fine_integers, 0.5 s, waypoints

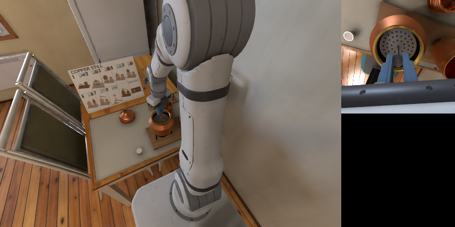R 440 -34 231, 0 0 -100, 39 -92 0, 15. Camera -7 117 772, 58 -27 -77, -42 -91 0
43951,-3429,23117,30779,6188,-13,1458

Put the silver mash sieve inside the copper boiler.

44010,-3428,17488,30777,6186,-6,0
